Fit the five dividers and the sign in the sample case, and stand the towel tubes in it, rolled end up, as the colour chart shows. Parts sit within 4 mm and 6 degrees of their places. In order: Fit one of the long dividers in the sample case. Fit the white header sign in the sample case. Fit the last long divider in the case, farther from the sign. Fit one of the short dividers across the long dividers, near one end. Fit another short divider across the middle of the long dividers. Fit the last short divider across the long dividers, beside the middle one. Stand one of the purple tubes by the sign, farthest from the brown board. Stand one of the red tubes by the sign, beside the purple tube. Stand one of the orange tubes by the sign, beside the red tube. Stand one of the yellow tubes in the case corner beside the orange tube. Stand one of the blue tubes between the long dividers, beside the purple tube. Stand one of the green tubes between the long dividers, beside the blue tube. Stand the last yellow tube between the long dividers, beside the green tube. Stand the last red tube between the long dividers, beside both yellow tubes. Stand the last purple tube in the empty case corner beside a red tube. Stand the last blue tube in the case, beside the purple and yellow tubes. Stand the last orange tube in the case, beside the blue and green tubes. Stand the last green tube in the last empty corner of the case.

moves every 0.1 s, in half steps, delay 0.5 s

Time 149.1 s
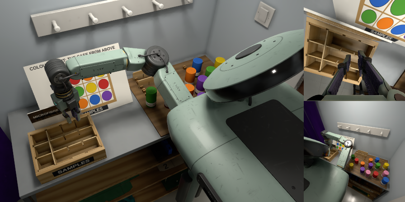C547 R427693411497600504568499574020e507649444

R594496598506460497500
R591500598507460496500e607510508
R593502597506460495500e608500497
R596500600504460496500e605504491
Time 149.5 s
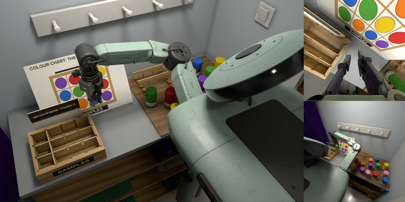C547 R448691432496600507543496590020e530651455

R594500601506462497500e601500484
R593502600507462496500e592508482
R589504592507464496500e577518484
R583508586504466496500e572502475
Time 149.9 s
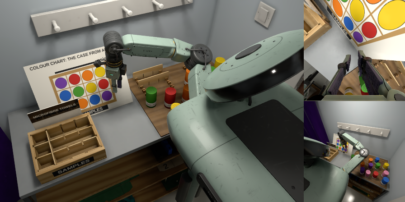C547 R468690453495599510514491599020e554656460

R578510583504468496500e559498476
R570510574507472496500e545510484
R557514559506476497500e534520490
R542514546504480499500e524520494
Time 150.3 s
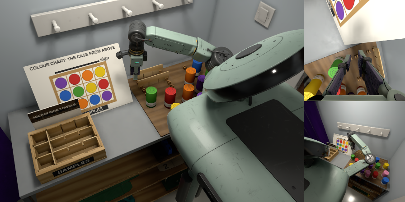C547 R488690475493599512485487598020e576657457

R524510527504486499500e514514498
R511506512
hold
hold
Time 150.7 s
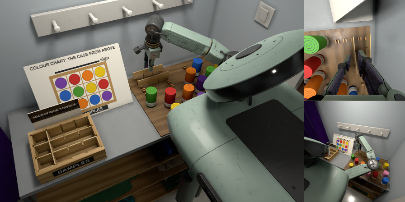C547 R505692492493599514463484592020e589659453

hold
hold
hold
hold
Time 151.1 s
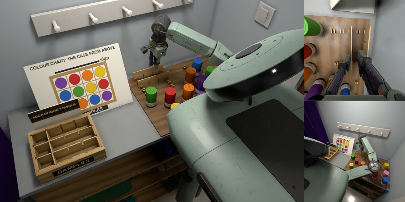C547 R509694497492598515455483588020e593662452

R499514501494500497500
R499532501486500494500
R497552503479500489500e477498510
R498564504478500488500e473496511
R500556503485500492500e484508509
R500550500
R499542499
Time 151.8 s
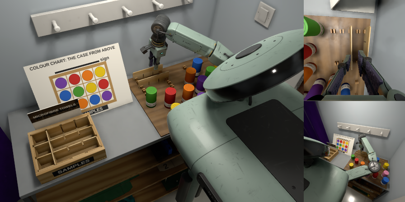C547 R509695497493599514455484588020e592663453

R500538500
R501534501
R500528500
R499518499
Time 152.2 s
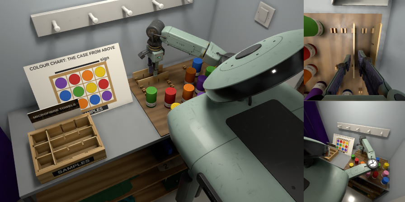C547 R509708498500600500455500589020e587664455

hold
hold
hold
R501498501500500500480
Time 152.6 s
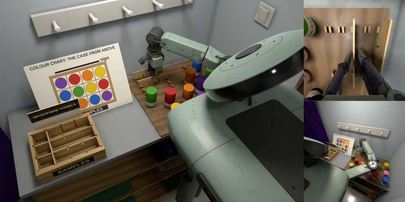C547 R509716498500600500455500589020e588668456

hold
R500500500
hold
hold
R500500500
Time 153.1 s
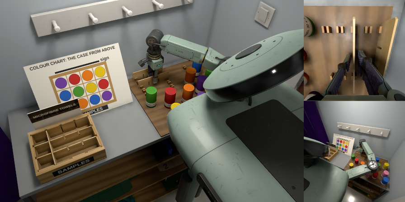C547 R509718497500600500455500589020e588669456

hold
hold
R500494500
R500484500
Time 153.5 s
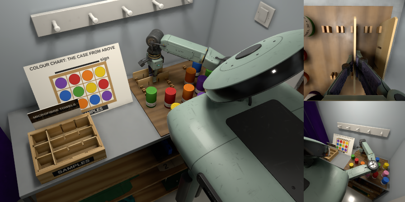C547 R509718497500600500455500589004e588669456

R500472500
R500460500
R499450487500502500500
R495438464500506500500
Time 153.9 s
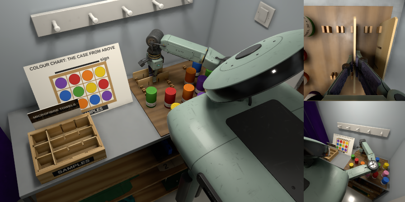C547 R509718497500600500455500589003e588669456

R489436440499512499500
R480432424499518499500
R469436409499524499500
R457442402500530500500
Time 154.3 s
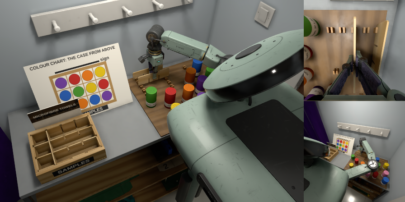C547 R509711497500600500455500589003e588666455

R444454397500536500500
R435466392497540500500
R426478389497544500500e443472508
R423488391499546501500e431492519
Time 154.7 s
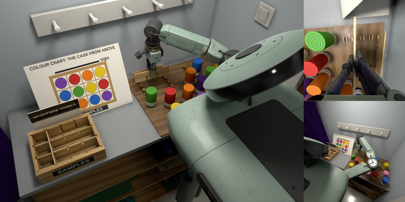C547 R506697483501600500465500594003e588658453

R419496393499548501500e418500523
R418502394500550500500e405506524
R413508395500548500500e393512522
R410514395500548503500e386510511
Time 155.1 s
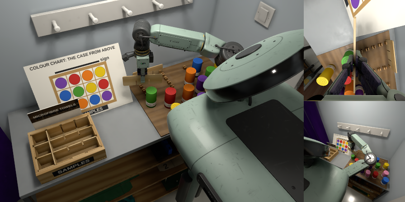C547 R493688460501600500492500600003e582646450

R410516401500548503500e387504500
R406518405500546503500e376510494
R401520412499542501500e378506481
R398522417499542501500e374518474
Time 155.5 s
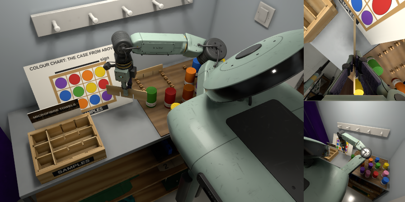C547 R476687437501600500528499596003e564645454

R396522424500540503500e379520464
R394526431500536503500e390508453
R399524443501532501500e404502447
R409520456501528501500
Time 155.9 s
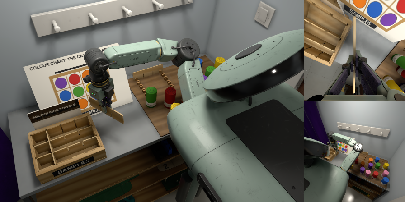C547 R455691415501600500559499581003e538646455

R425518468500524503500
R444516483500520503500
R466510495500514503500
R484504501
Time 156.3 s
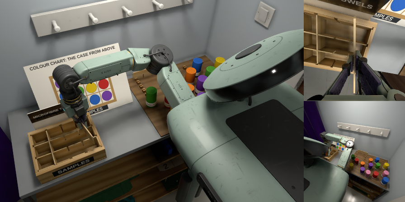C547 R433696399502600500580499561003e511649447

hold
hold
hold
hold
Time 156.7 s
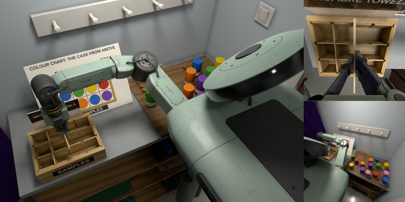C547 R419699393502600500589499546003e497650437

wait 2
R500504500
R501508499
R501510499
R501510499
R500510500
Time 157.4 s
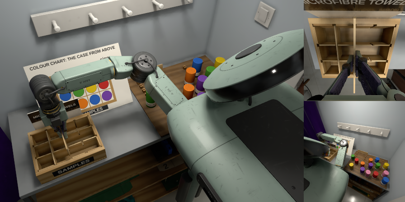C547 R417699393501600500589499545003e496650436

R500512500
R500512500
R500512500
R500510500
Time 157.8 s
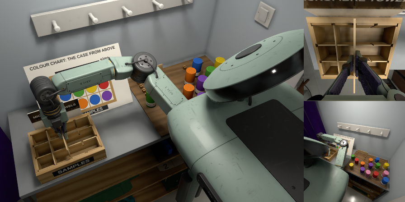C547 R418701393501600500589499545003e496651436

R500510500
R500508500
hold
hold
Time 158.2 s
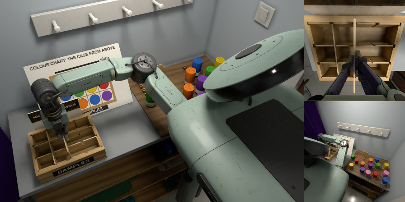C547 R418704393501600500589499545003e496652437

R500510500
R500522500
R500532500
R500538500
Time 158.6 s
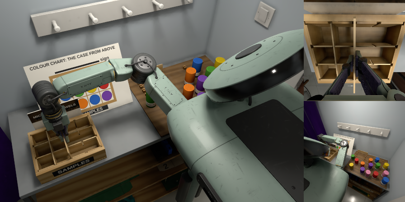C547 R418706393501600500589499545003e496652437

R500538500
R500534500
R500524500
R500516500
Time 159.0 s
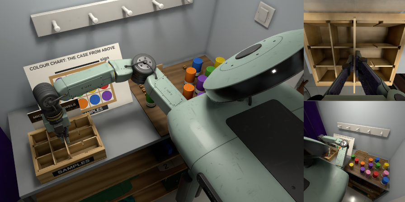C547 R418709393501600500589499545003e495653438

R500508500
hold
hold
R500500500
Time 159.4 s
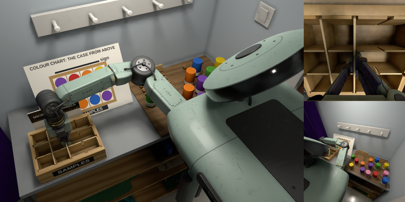C547 R418717393501600500589499545003e495657439

hold
hold
hold
R500500500500500500518
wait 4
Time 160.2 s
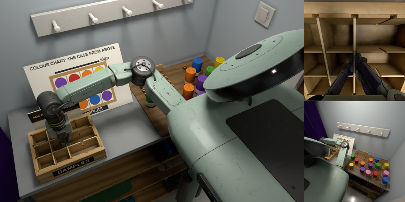C547 R418718393501600500589499545003e495658439

hold
R500496500
R500488500
R500474500
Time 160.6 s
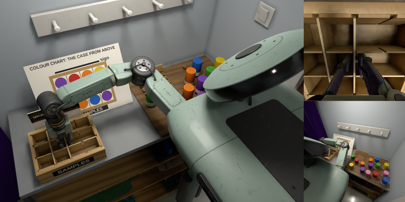C547 R418718393501600500589499545024e495658439

R500456500
R504442504503498500500
R509436513504492502500
R523438528506486503500
R543446550507482505500e549484531
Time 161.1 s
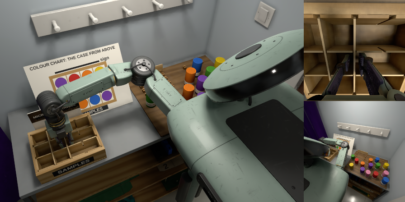C547 R418717393501600500589499545024e495657439

R561452574508476503500e565506551
R575460589510472502500e582506555
R586468598513468502500e599498553
R589474598515464502500e605500548
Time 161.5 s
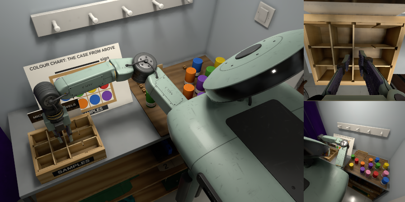C547 R419705394500600502588499548024e497651438

R588478601516462499500
R588484604517462498500
R588488604517460498500e619502522
R590490605517458495500
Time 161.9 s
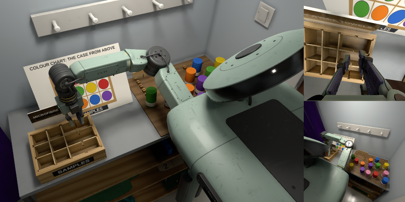C547 R431694409496600507578499562024e511650447

R590490605519458494500
R585492603519460494500
R581496605519460494500
R581498610519458491500e602528491
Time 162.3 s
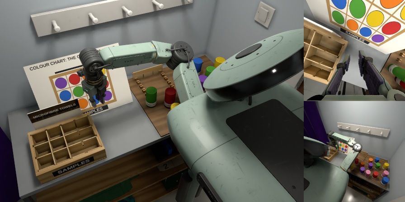C547 R450689430491598517558492581024e536651457

R575502610519460491500e594526485
R571504614519460491500e581536486
R569508618520460490500
R561512618519464488500
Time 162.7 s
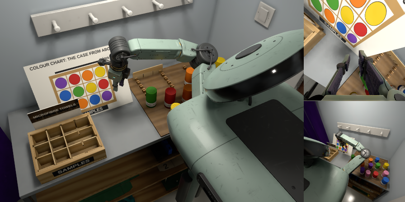C547 R469687453486595527531479593024e561655459

R551516610518466490500
R544520603516468491500
R535520584515474492500
R525518561515478492500
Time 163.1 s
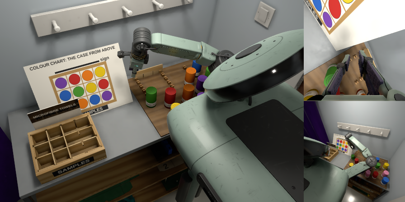C547 R486687478482592535499465594024e582662457

R512512537510484493500
R503506516
hold
hold
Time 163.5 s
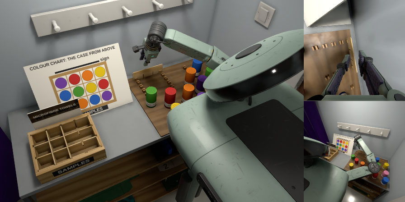C547 R498690502479589541472455585024e592669454

hold
hold
R500500500
hold
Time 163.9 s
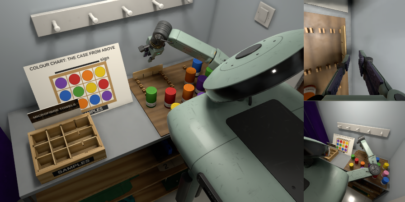C547 R502693511478587544461451578024e594672453

hold
R499510501494498497500
R499520501485498492500
R498534504474500486500
R497544506464500481500
R497552506460500480500
R496552504464500481500e437492522
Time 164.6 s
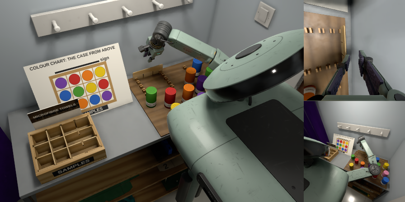C547 R502693511478587544461451578024e595672453

R499546501475500487500e461488511
R501540501488500492500e481498506
R501540501493500495500e491510505
R499540501492500497500e491518505
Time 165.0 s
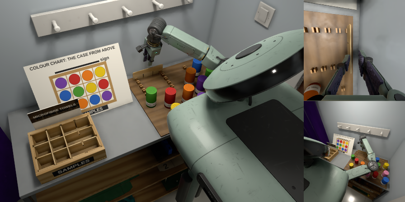C547 R502701512488597523456474586024e587671457

R499534501494500497500
R500526500
R500514500500500500500
hold
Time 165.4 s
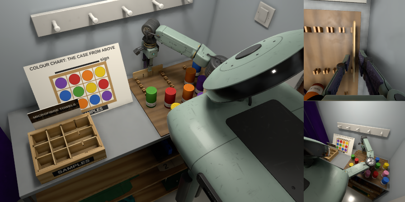C547 R502711513497600507455492589024e578670460

hold
hold
R500500500500500500476
hold
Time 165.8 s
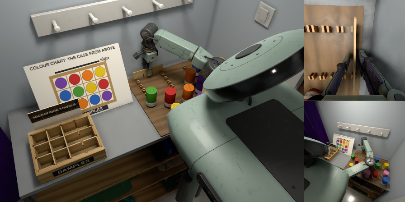C547 R501718513498600503454496589024e576673461

hold
hold
hold
hold
hold
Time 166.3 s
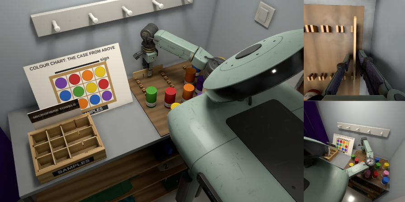C547 R501718513498600503454496589021e576674461

hold
R500494500
R500484500
R500470500
